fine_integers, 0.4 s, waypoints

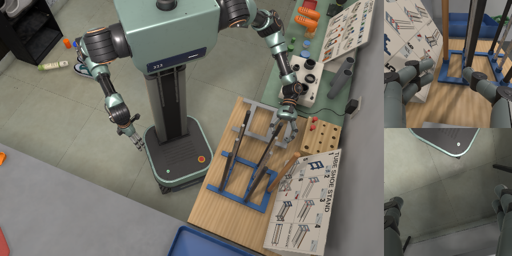R 133 -261 58, 0 1 -100, 87 49 0, 126, tips 0 -75 146, 12 74 147, -12 74 147. L 425 373 152, 76 -59 -27, -62 -78 -5, 42, tips 0 30 145, 12 -29 147, -12 -29 146. Base. Camera 832 -210 1334, -44 17 -88, 36 93 0
13347,-26088,5820,-15811,-27142,-90,12610,0,-7492,14557,1151,7368,14672,-1151,7368,14672,42477,37309,15236,21158,-7763,16282,4153,0,2973,14528,1151,-2895,14698,-1152,-2886,14644,0,0,0

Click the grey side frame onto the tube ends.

13329,-26092,5824,-15813,-27140,-93,12610,0,-7487,14559,1152,7360,14675,-1151,7360,14675,35004,36920,13667,24658,-8837,13191,4171,0,2967,14522,1151,-2903,14692,-1151,-2841,14632,-4,13,4
